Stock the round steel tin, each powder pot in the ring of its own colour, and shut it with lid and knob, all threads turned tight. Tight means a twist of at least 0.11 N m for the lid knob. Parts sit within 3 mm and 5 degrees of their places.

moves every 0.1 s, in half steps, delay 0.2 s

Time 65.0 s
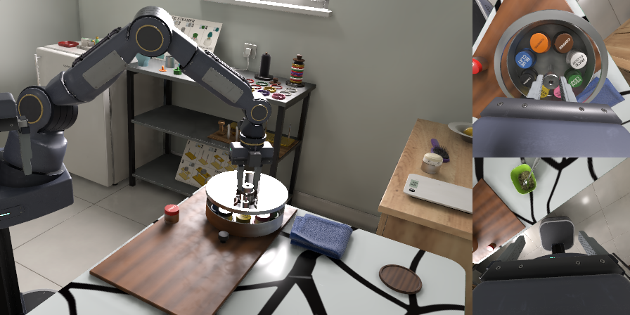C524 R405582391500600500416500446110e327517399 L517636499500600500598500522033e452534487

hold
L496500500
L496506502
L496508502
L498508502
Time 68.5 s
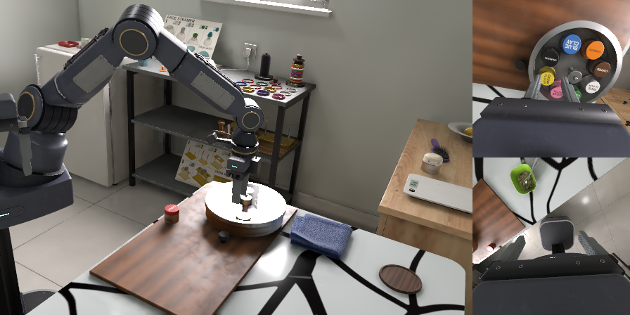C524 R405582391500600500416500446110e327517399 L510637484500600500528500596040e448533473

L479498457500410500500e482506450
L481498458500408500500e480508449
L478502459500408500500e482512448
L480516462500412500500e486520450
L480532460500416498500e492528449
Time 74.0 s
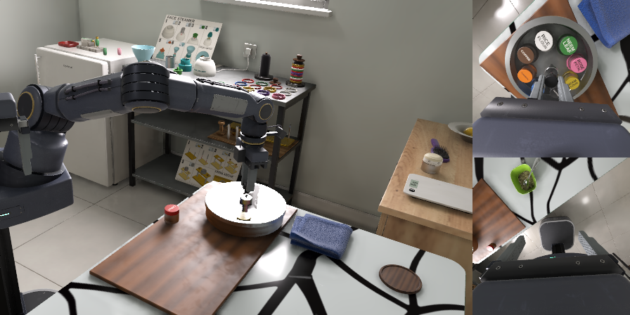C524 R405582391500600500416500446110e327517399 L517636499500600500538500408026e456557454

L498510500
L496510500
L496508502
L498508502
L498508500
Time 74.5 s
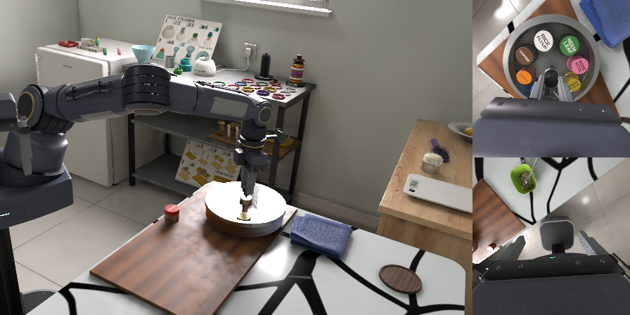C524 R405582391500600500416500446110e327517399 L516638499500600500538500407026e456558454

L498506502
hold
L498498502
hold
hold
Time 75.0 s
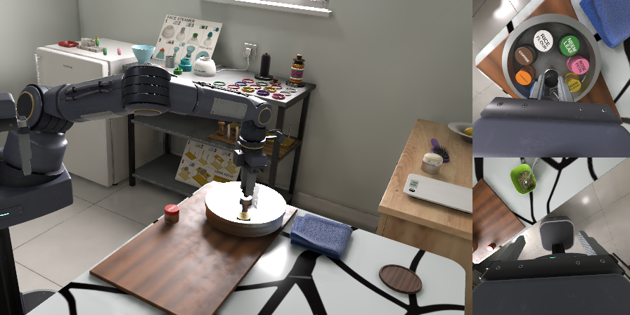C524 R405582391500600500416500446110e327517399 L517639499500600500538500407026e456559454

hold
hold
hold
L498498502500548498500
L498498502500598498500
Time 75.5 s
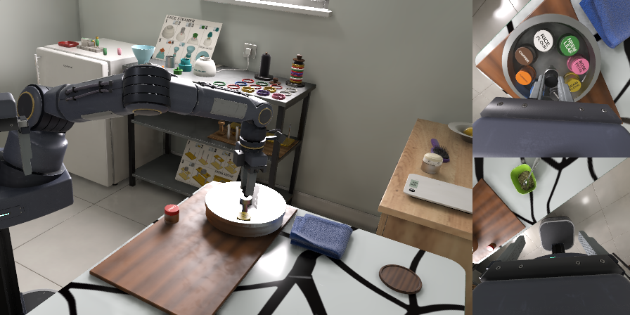C524 R405582391500600500416500446110e327517399 L517639499500600500538500407026e456558454

L498498502500618500500e498480514
L498498500500618500500
L498498500500620500500
L498498500500622500500e498478518
L498498500500622500500
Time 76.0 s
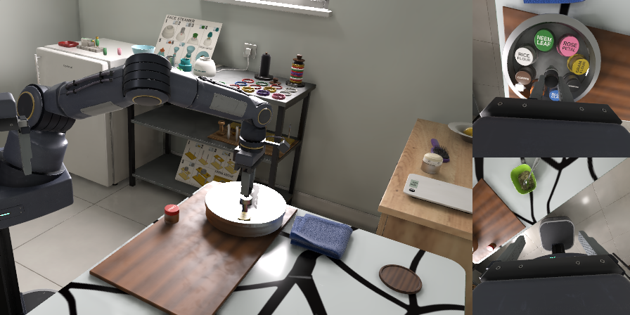C524 R405582391500600500416500446110e327517399 L517639499500600500462500408026e456554457

L496500500500622500500
L496500500500622500500
L496500500500622500500e497480524
L496500500500620500500
L496500500500620500500
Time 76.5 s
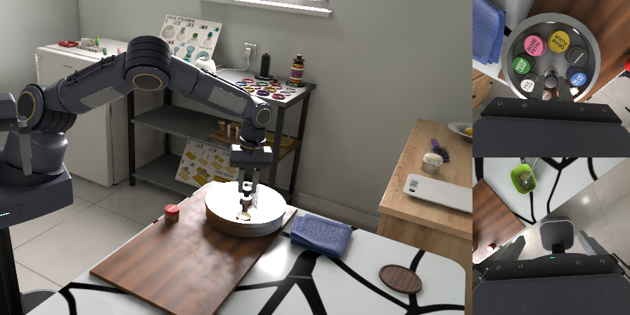C524 R405582391500600500416500446110e327517399 L517639499500600500400500504026e455547464

L496500500498622500500e499482528
L496500500498622500500
L496500500500622500500
L496500500500620500500
L496500500500618502500
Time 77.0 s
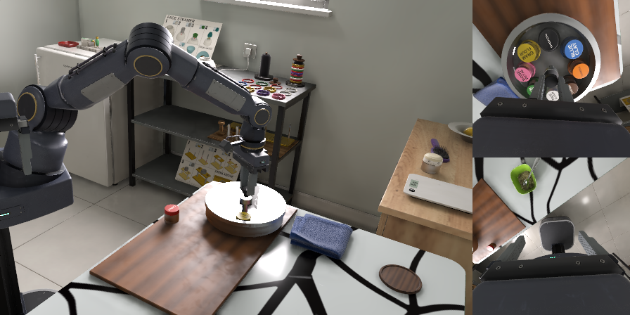C524 R405582391500600500416500446110e327517399 L517639499500600500459500591026e454542471

L496500502500620502500e499490528
L496500502500620500500
L496500502500620500500
L496500502500620500500
L496500502500622500500
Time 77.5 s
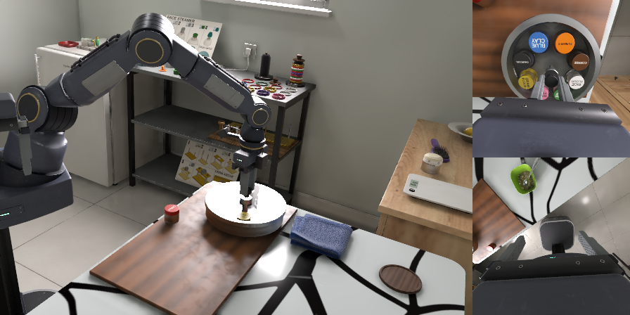C524 R405582391500600500416500446110e327517399 L517639499500600500562500578026e454537479

L496500502500622500500e501496526
L496500502500620500500
L496500502500622500500
L496500502500622500500
L496500502500622500500
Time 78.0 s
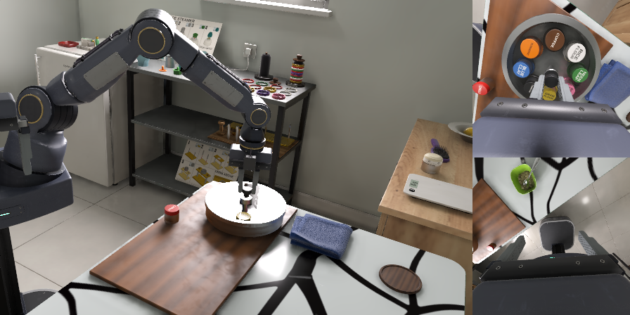C524 R405582391500600500416500446110e327517399 L517639499500600500598500480026e453535488

L498500502500618500500
L498500502500590500500
L498500502500562500500
L498500502500546500500
L498500502500544500500e500502520
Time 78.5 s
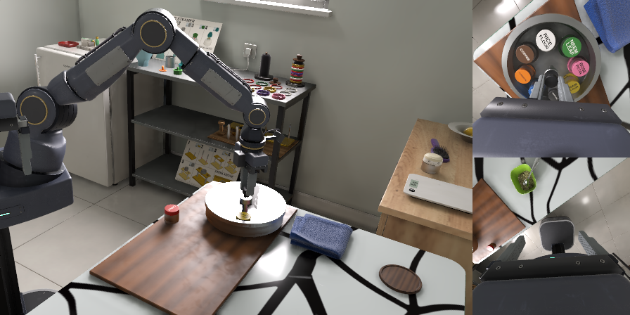C524 R405582391500600500416500446110e327517399 L517639499500600500539500408026e453535496

L496500502500544500500e499504540
L498500502500534500500e499508548
hold
hold
hold
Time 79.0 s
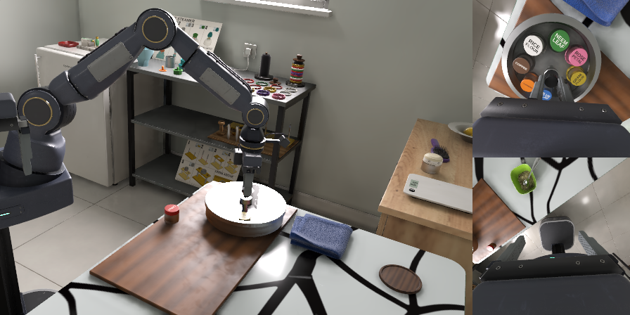C524 R405582391500600500416500446110e327517399 L517639499500600500504500400026e452535503

L498500500500500498510
hold
hold
hold
hold
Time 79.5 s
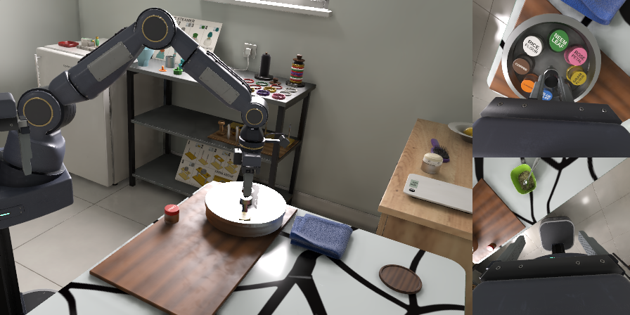C524 R405582391500600500416500446110e327517399 L516639499500600500504500400033e452535505

hold
L498496502500472500500
L498496502500426500500
L498498500500392500500
L496498500500380500500
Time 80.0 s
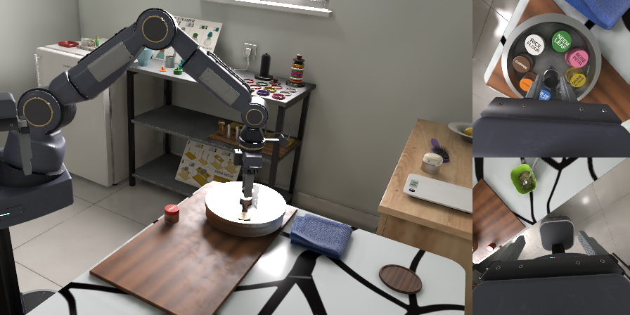C524 R405582391500600500416500446110e327517399 L517639499500600500518500402036e452535504

L496498502500378500500
L498498502500378500500
L498498500500378500500
L498498500500380500500
L498498500500378500500
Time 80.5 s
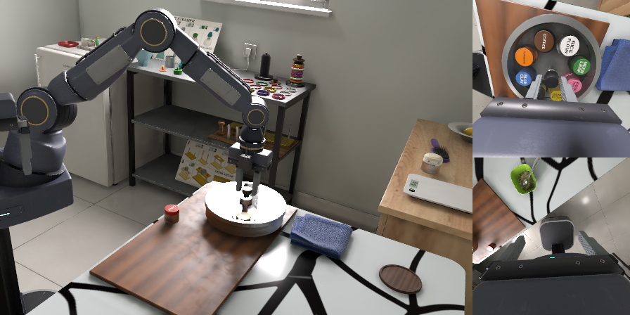C524 R405582391500600500416500446110e327517399 L517639499500600500596500470036e453535498

L498498500500378500500
L498498500500378500500
L496498502500380500500
L498498502500378500500
L498498502500376500500e504510462
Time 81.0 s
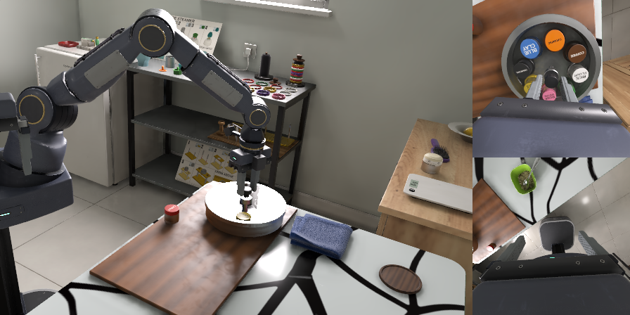C524 R405582391500600500416500446110e327517399 L517639499500600500570500572036e453535490

L498498500500378500500
L496498500500382500500
L496498500500378500500
L498498500500380498500
L498498500500380498500
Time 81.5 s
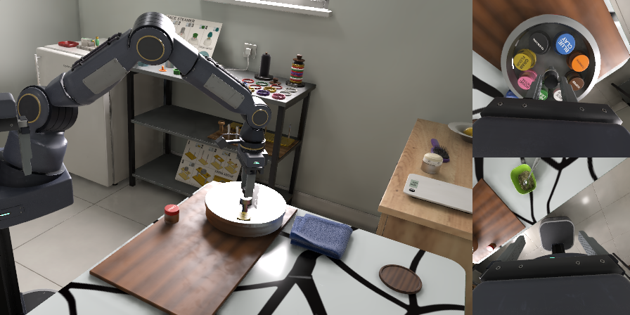C524 R405582391500600500416500446110e327517399 L516640499500600500477500597036e454537482

L498498502500380500500
L498498502500378500500
L498498500500380500500e504522464
L498498502500380500500
L498498500500378500500
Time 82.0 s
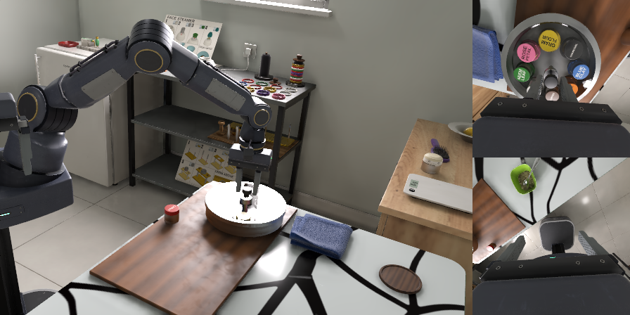C524 R405582391500600500416500446110e327517399 L517640499500600500403500523036e454540474

L498498502500378498500
L498498500500376498500
L496496500500380500500e504526468
L496498500500378500500
L498498502500380500500
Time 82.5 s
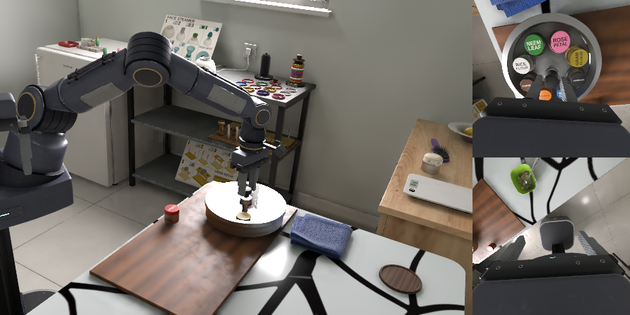C524 R405582391500600500416500446110e327517399 L517639499500600500445500417036e455545466

L498498502500382498500
L498498500500404500500
L498498500500452500500
hold
hold
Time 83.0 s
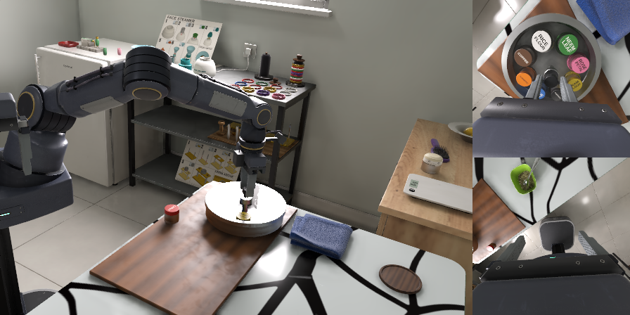C524 R405582391500600500416500446110e327517399 L517639499500600500537500407036e455551459

L496498500500500500500
hold
hold
hold
L498498502
